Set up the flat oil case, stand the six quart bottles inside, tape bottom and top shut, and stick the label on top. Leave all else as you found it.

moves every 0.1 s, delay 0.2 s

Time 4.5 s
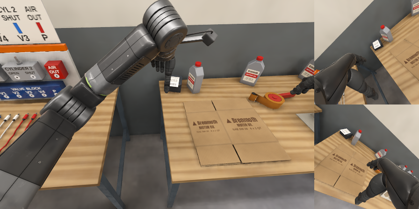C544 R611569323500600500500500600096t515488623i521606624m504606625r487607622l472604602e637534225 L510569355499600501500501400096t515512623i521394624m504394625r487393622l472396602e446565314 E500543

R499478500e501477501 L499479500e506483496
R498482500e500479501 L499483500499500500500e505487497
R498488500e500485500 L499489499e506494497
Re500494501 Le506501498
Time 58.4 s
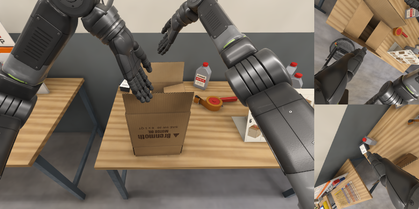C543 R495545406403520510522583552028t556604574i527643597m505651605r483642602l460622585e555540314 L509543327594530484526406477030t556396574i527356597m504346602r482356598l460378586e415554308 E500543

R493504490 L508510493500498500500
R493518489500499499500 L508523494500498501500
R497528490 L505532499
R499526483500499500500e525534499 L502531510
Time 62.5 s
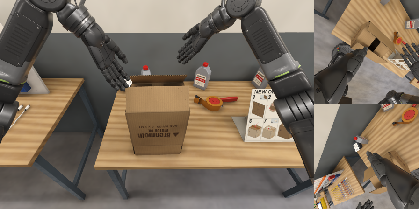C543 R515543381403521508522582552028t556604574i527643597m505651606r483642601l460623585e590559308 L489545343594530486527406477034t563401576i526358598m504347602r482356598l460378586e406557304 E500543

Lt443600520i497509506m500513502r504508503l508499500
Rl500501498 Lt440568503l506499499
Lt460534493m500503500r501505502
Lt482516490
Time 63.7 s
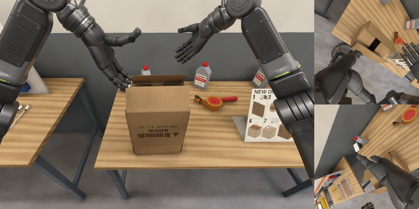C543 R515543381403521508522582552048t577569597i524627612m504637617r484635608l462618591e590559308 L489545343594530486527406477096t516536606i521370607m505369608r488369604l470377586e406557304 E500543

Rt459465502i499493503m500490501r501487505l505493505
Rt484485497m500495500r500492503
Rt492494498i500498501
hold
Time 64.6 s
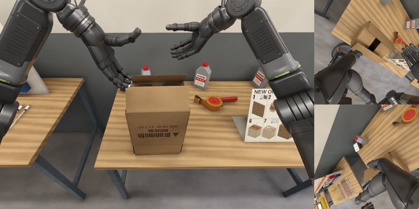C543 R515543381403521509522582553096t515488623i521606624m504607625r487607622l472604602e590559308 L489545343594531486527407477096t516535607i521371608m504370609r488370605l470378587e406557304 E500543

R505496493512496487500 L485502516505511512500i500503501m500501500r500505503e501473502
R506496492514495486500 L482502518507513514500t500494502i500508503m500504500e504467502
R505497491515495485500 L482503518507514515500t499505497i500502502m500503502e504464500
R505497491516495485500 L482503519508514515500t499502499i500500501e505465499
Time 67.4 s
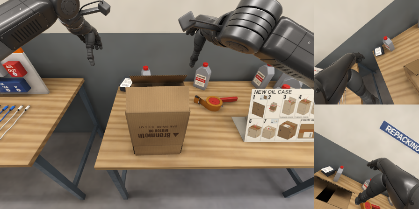C543 R530543363484584551498448585096t515488623i521606624m504607625r487607622l472604602e609545297 L444559384500600500511500401096t515523617i521384618m504383619r488383615l471386595e401534299 E500543

R504500490511495482500
R504500490511496482500
R504500491511496481500
R505501491510496481500e507494493
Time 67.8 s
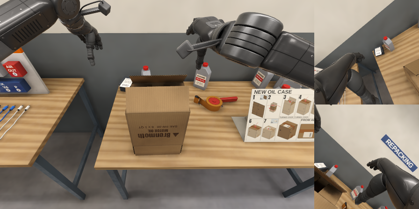C543 R532543360500578562479439577096t515488623i521606624m504607625r487607622l472604602e611544295 L444560384500600500511500401096t515523617i521384618m504383619r488383615l471386595e401535299 E500543

R505501490510495481500
R505500490511495482500
R505500490511496482500
R505501491511496482500
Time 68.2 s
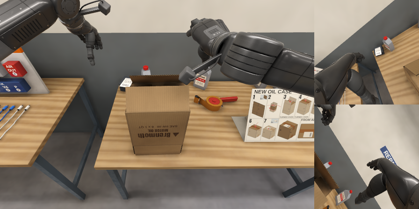C543 R534543358515567573459437566096t515488623i521606624m504607625r487607622l472604602e614542292 L444559384500600500511500401096t515523617i521384618m504383619r488383615l471386595e401534299 E500543

R504502491511496482500
R505501491511497482500
R505502490511497482500
R505501491511497482500
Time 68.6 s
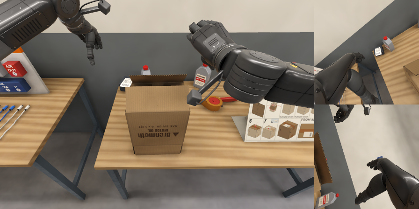C543 R536542355525550583441440554096t515488623i521606624m504607625r487607622l472604602e617543290 L444559384501600500511500401096t515523617i521384618m504383619r488383615l471386595e401534299 E500543

R505502491512497482500e507502491
R505502491512498482500e508500491
R505501491512497482500
R506501491511497483500
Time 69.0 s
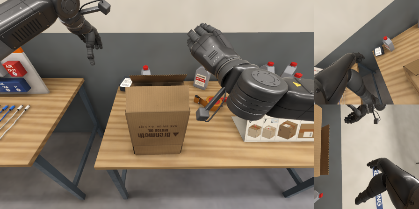C543 R538543352531531590426449543096t515488623i521606624m504607625r487607622l472604602e620544286 L444559384501600500511500401096t515523617i521384618m504383619r488383615l471386595e401534299 E500543

R506502492511497483500
R506502492511498483500
R505501492510498484500
R504501494508498488500
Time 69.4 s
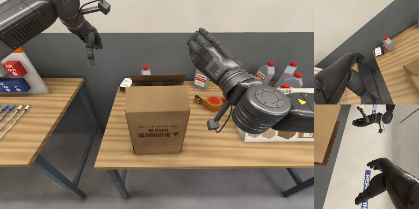C543 R540543350532509594414462533096t515488623i521606624m504607625r487607622l472604602e623545282 L444559384501600500511500401096t515523617i521384618m504383619r488383615l471386595e401534299 E500543

R502500496505499493500
hold
hold
hold
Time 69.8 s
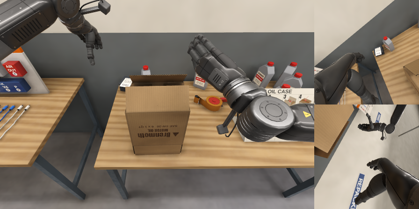C543 R542543348530493595408474527096t515488623i521606624m504607625r487607622l472604602e626546278 L444559385500600500511500401096t515523617i521384618m504383619r488383615l471386595e401534299 E500543

hold
hold
L499499499
L498499499
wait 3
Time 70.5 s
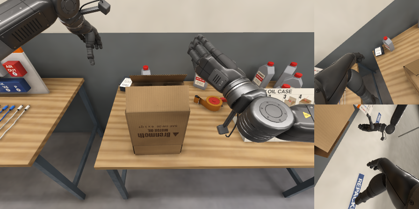C543 R542543348530493595408474528096t515488623i521606624m504607625r487607622l472604602e626546278 L444559385500600500511500401096t515523617i521384618m504383619r488383615l471386595e401534299 E500543

hold
B501496501
L500498499 B503490501
B505483500
R505500500500500500500 L505498500500500501500 B507477500
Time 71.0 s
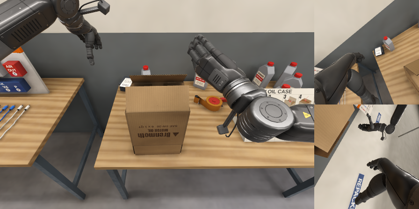C543 R542543348530493595407474528096t515488623i521606624m504607625r487607622l472604602e627546278 L443559385501600500511500401096t515523617i521384618m504383619r488383615l471386595e401534299 E500543

B509471500
B511465500
L501499499 B512460500
B513456501
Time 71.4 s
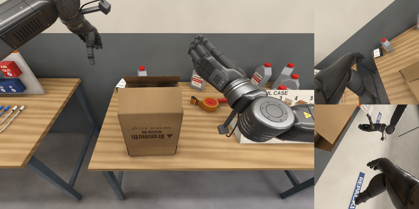C543 R542543348530493595407474528096t515488623i521606624m504607625r487607622l472604602e627546278 L444559385500600500511500401096t515523617i521384618m504383619r488383615l471386595e402534300 E500543

B514451501
B516447501
B517443500
R502500499 B518440500
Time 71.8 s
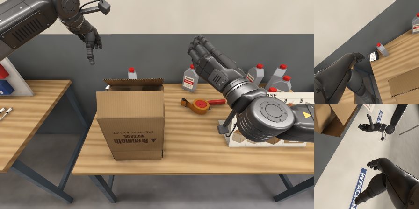C543 R542543348530493595407474528096t515488623i521606624m504607625r487607622l472604602e627546278 L443559385500600500511500401096t515523617i521384618m504383619r488383615l471386595e402534300 E500543

B519437501
B520434501
B521432501
B521431500
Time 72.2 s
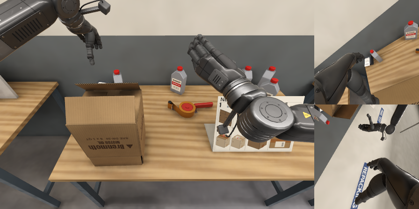C543 R542543348530493595407474528096t515488623i521606624m504607625r487607622l472604602e626546278 L443559385500600500511500401096t515523617i521384618m504383619r488383615l471386595e401534300 E500543

B521430501
B520431501
B521431501
B521432500
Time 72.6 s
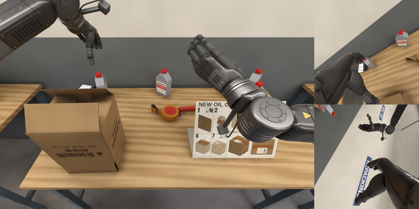C543 R542543348530493595407474528096t515488623i521606624m504607625r487607622l472604602e626546278 L443559385500600500511500401096t515523617i521384618m504383619r488383615l471386595e401534299 E500543

B520433500
B519435501
B518438501
B517442501
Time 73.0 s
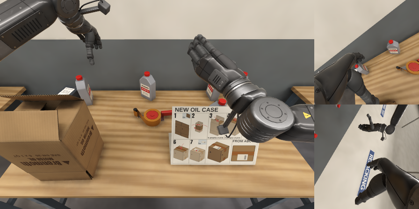C543 R542543347530493595407474528096t515488623i521606624m504607625r487607622l472604602e626546278 L443559385500600500511500401096t515523617i521384618m504383619r488383615l471386595e401534299 E500543

B517445500
B515450500
B514454500
B512459501
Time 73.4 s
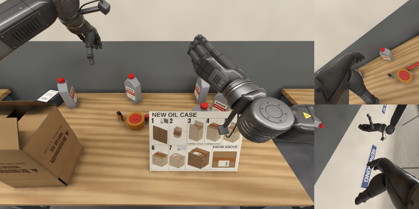C543 R542543347530493595407474528096t515488623i521606624m504607625r487607622l472604602e626546278 L443559385500600500511500401096t515523617i521384618m504383619r488383615l471386595e400534299 E500543

B511464501
B509470500
B508475500
B505482500
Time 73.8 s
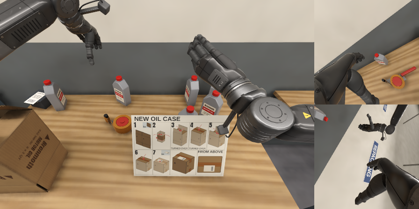C543 R542543347530493595407474528096t515488623i521606624m504607625r487607622l472604602e625546278 L443559384500600500511500401096t515523617i521384618m504383619r488383615l471386595e400534299 E500543

B503488500
B502494500
hold
hold
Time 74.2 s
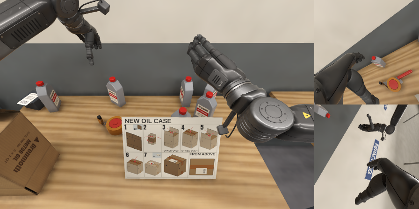C543 R541543347530493595407474527096t515488623i521606624m504607625r487607622l472604602e625546278 L443559384500600500511500401096t515523617i521384618m504383619r488383615l471386595e400534299 E500543

hold
hold
hold
L501506499
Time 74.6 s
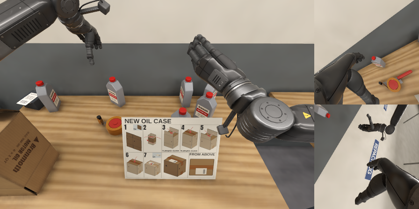C543 R542543347530493595407474527096t515488623i521606624m504607625r487607622l472604602e627546278 L443559385500600500511500401096t515523617i521384618m504383619r488383615l471386595e401534299 E500543

R501499499 L500516499
R502498499 L499533499
R503498499 L499545499
L499554499
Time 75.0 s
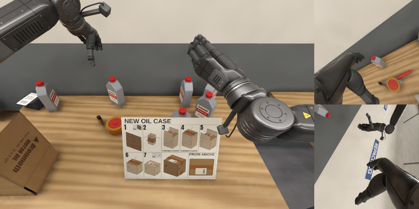C543 R542543347530493595407474527096t515488623i521606624m504607625r487607622l472604602e626546278 L443562385500600500511500401096t515523617i521384618m504383619r488383615l471386595e400536299 E500543

R502499498 L499557499e493524498
L500558499e493523498
L500559499
L500559499
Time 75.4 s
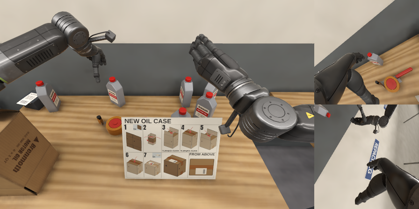C543 R543543348530493595407474528096t515488623i521606624m504607625r487607622l472604602e627546277 L443581385500600500511500401096t515523617i521384618m504383619r488383615l471386595e397545299 E500543

L499559499
L500559499501499500500
L500559499e504523501
L500558499
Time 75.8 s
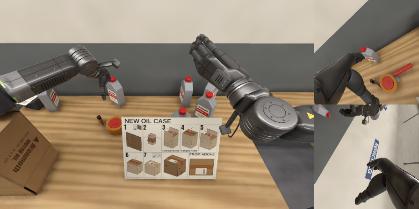C543 R543543347530493595407474528096t515488623i521606624m504607625r487607622l472604602e627547276 L443604385500600499511499401096t515523617i521384618m504383619r488383615l471386595e397555298 E500543

R500498499 L499558499
L499558499
L500559500
L500556500
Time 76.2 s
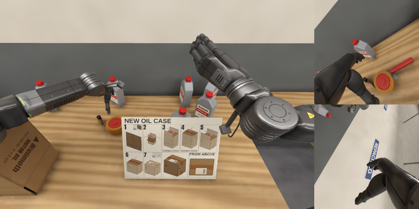C543 R543542347530493595407474528096t515488623i521606624m504607625r487607622l472604602e627546276 L443626385500600500512500401096t515523617i521384618m504383619r488383615l471386595e398564298 E500543

L500552499e515524502
L500540499
L500527499
L500514499
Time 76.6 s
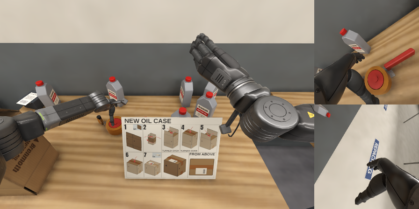C543 R543542347530493595407474528096t515488623i521606624m504607625r487607622l472604602e627546276 L443649385500600500512500401096t515523617i521384618m504383619r488383615l471386595e403575298 E500543

hold
hold
hold
hold
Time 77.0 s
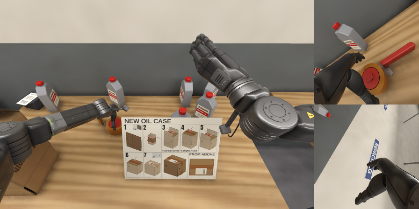C543 R543542347530493595407474528096t515488623i521606624m504607625r487607622l472604602e627546276 L443656385500600500512500401096t515523617i521384618m504383619r488383615l471386595e406578299 E500543

hold
R500499499 L500498500
hold
R501499499
L500499499
R500499499
hold
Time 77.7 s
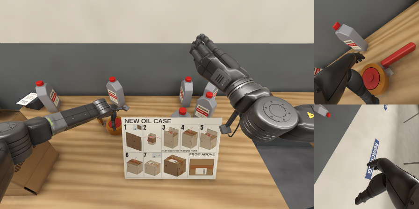C543 R543542348530493595407474528096t515488623i521606624m504607625r487607622l472604602e627546276 L443656385500600500512500401096t515523617i521384618m504383619r488383615l471386595e406578299 E500543

L500502499
L500507498
L499514498
L499520498
L499521499
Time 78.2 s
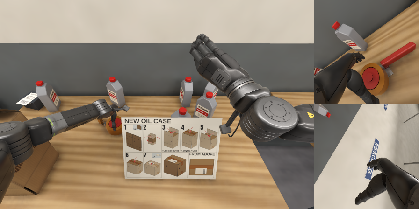C543 R543542348530493595407474528096t515488623i521606624m504607625r487607622l472604602e627546276 L443657385500600500512500401096t515523617i521384618m504383619r488383615l471386595e406579299 E500543

L500518499
L500511499
hold
hold
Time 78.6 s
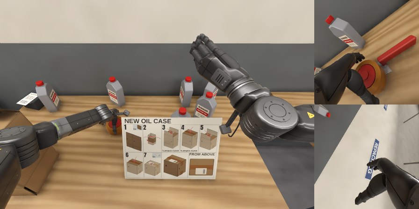C543 R543543348530493595407474528096t515488623i521606624m504607625r487607622l472604602e627546276 L443665385500600500512500401096t515523617i521384618m504383619r488383615l471386595e409583298 E500543

L499499499
hold
Lt500497502i500502502m500503502r500501501l500503502
Lt500495503i500504503m500505503r500503503l500505504
Li500506503m500505503r500504503l500505503
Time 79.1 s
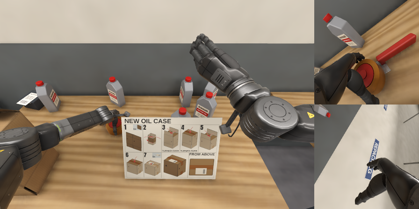C543 R543542348530493595407474527096t515488623i521606624m504607625r487607622l472604602e627546276 L443667385500600500512500401096t515523617i521384618m504383619r488383615l472386595e410584298 E500543

Li500507504m500505503r500505503l500505504
Li500505503m500505503r500506503l500505503
Lt500495503i500505503m500505503r500505503l500505503
Li500501500m500505502r500505502l501504503
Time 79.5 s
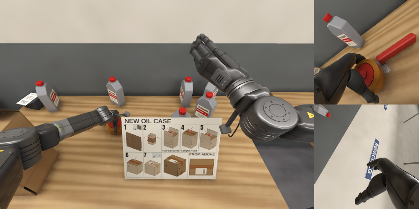C543 R543542348530493595407474528096t515488623i521606624m504607625r487607622l472604602e627546276 L443667385500600500512500401096t515518620i521389622m504389623r488388619l471392600e410584298 E500543

Lt500497501i500500499m500505501r500505501l500501501
L500500499499500500500t501498500m500505500r500505501
Lm500505500r500506500l500501501
Lm500505500r500506500
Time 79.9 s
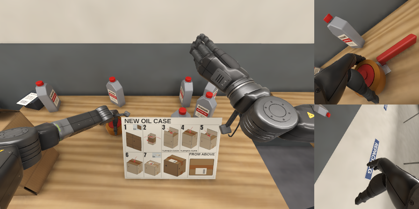C543 R543542348530493595407474528096t515488623i521606624m504607625r487607622l472604602e627546276 L443666385500600500512500401096t515518621i521389622m504396625r488395621l472397603e410584298 E500543

L500500498t500490503i500508503m500502500r500503500l501504502
Lt500471506i500517505m500506501
Lt501454504i499525506m500511501
Lt501449502i499528506m500514501r500502500
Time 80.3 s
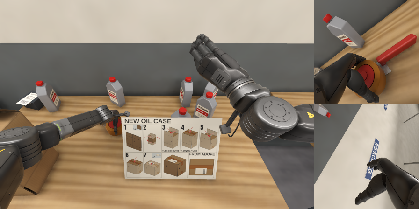C543 R543542348530493595407474528096t515488623i521606624m504607625r487607622l472604602e627546276 L443666385500600500512500401096t515516621i521392623m504398625r488400621l473401605e410584299 E500543

Lr500508501
Lm501515500r500509501l499498499
Li498528505
hold
hold
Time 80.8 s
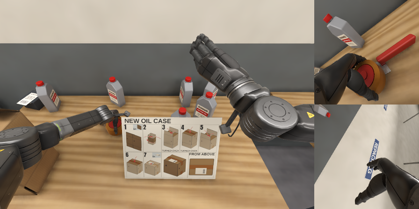C543 R543542348530493595407474528096t515488623i521606624m504607625r487607622l472604602e627547277 L443666385500600500511500401096t515514622i522393624m503398626r487400621l473403606e410584299 E500543

L499496500
L499491499
L499486500
L500483500e494490501
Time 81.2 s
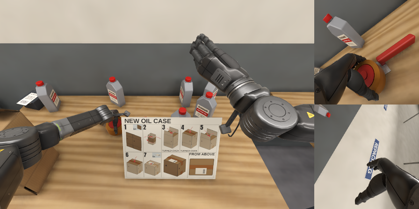C543 R543543348530493595407474528096t515488623i521606624m504607625r487607622l472604602e627547277 L443666385500600499511499401096t516513622i522392623m503398625r487400621l473403606e410584299 E500543

L501486500e497492502
L500491499t498452501i497529506r502508501e498495501
Le500498501
hold
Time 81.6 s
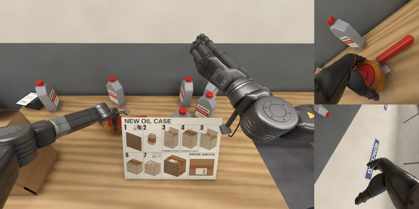C543 R543542347530493595407474528096t515488623i521606624m504607625r487607622l472604602e627546276 L443662384500600499512499401096t517514622i523392623m503397625r486400621l472403606e408581298 E500543

hold
L501490499
L501480498500500499500
L503464497500502495500t497453501i496528506m502516501r503509501
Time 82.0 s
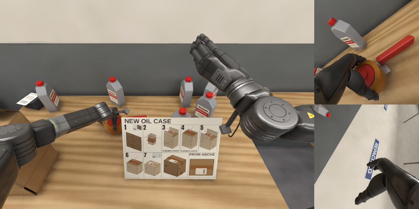C543 R543543348530493595407474528096t515488623i521606624m504607625r487607622l472604602e627546276 L443662385500600499512499401096t516513622i522392623m503397625r487400622l472402606e408581298 E500543

L505453495498505492500
L508444493497509488500
R499499498 L511442492496511484500e478474493
R496500499 L513441491495512482500e481477493
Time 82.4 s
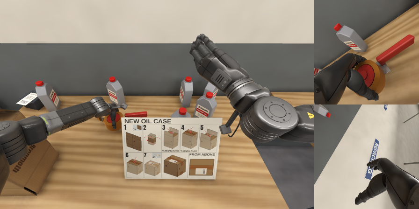C543 R543543347530493595407474528096t515488623i521606624m504607625r487607622l472604602e627546276 L444651384505600498509498400096t515513622i522393624m503397626r487400622l472402606e402576297 E500543

R490501499 L514440491495512481500m502517500e484480493
R481503499 L514441490495512482500e488485494
R473504498 L513441491495512481500e491489494
R468506498 L514441491495512481500e495490497
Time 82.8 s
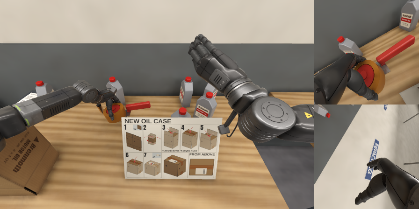C543 R542543348530493595407474527096t515488623i521606624m504607625r487607622l472604602e626546278 L449630381525596490494492401096t514513622i522393624m503397626r487400622l472402606e395567295 E500543

R465506499 L513441491495512481500
R465506499500499500500 L514441490495512482500
R465506498 L515441490495512482500
R465506497e464502529 L516442490495512481500
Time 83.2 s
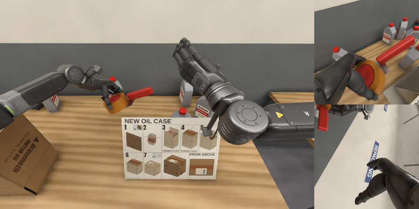C543 R531545348530493595407474528096t515488623i521606624m504607625r487607622l472604602e617547290 L455609377544587479476489404096t514513622i522393624m503397626r487399622l472402606e393563293 E500543

R465506497e461500528 L516443489495512481500t502454501i496526505m503518500r503510501
R465506498 L518446488495512482500
R466506498 L522451485496512482500e511496509
R466505498 L530463481496511482500
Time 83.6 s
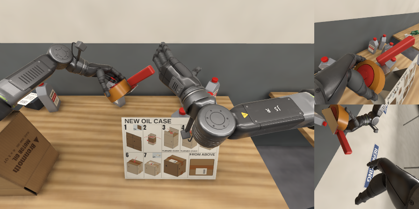C543 R517548347529493595407474527096t515488623i521606624m504607625r487607622l472604602e603548301 L461587373559573465459490409096t514513622i522393624m503396626r487399621l472402606e395561295 E500543

R466506498 L536478477495511483500t499456501i496527505m502519500r503512502
R467507498500500499500 L539496474495511484500
R469506498 L539505475495510484500
R476503498 L531511480496508487500i496526505r503511501
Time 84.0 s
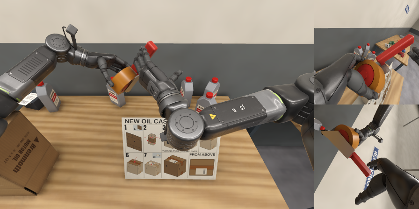C543 R504551347530493595407474527096t515488623i521606624m504607625r487607622l472604602e588550309 L472573366568556452444496417096t515511623i521393624m503396626r487399621l472402606e398562298 E500543

R484502498e484499505 L522511486497505491500
R493500499e491497502 L511506492499503495500
Re499498501
Le500498500
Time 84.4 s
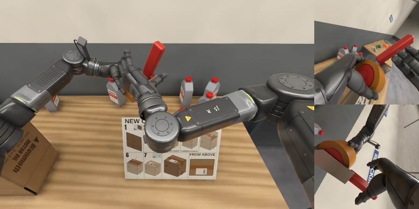C543 R494553347530493595407475527096t515488623i521606624m504607625r487607622l472604602e577552312 L484575358570542442435502424096t515512623i521393624m503396626r487399622l472402606e402571298 E500543

hold
hold
hold
L501499499t499457501
